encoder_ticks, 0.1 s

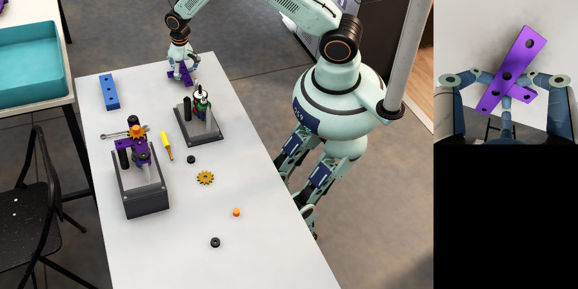R joints 49 47 90 10 38 -45, 339 -427 18, 0 0 -100, 98 -21 0, 38, tips 0 -30 132, 21 14 131, -21 14 131. Torso joints 275. Base. Camera 899 843 1147, -33 -58 -75, -87 49 1
2607,2583,3073,2156,2479,1541,38,0,-30,132,21,14,131,-21,14,131,275,0,0,2048

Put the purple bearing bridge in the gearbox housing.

2602,2509,3129,2152,2496,1551,23,0,-24,130,19,9,129,-20,9,129,275,0,0,2048
